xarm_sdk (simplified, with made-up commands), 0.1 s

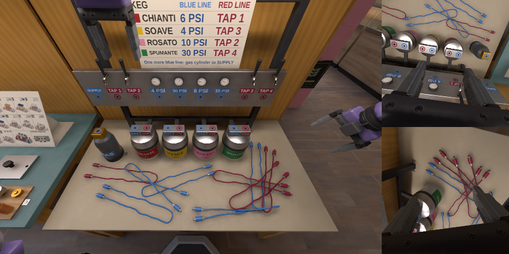R 456 -477 333, 31 14 -94, -85 -41 -34, 94. L 511 179 591, 0 1 -100, 1 100 1, 67. Base. Head 1 48. Camera 129 0 740, 67 1 -74, 1 -100 0
right.set_servo_cartesian([456.2, -477.3, 333.1, -160.0, -0.2, -64.5])
right.set_gripper_position(850)
left.set_servo_cartesian([511.3, 178.5, 591.0, 179.6, 0.0, 179.5])
left.set_gripper_position(603)
base.move(0.0, 0.0, 0.0)
head.move(0.6, 48.0)

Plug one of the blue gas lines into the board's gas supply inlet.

right.set_servo_cartesian([455.9, -477.0, 333.3, -160.0, -0.2, -64.5])
left.set_servo_cartesian([495.9, 211.9, 582.5, 172.6, -4.0, 174.4])
left.set_gripper_position(366)
base.move(0.1, 0.0, 0.0)
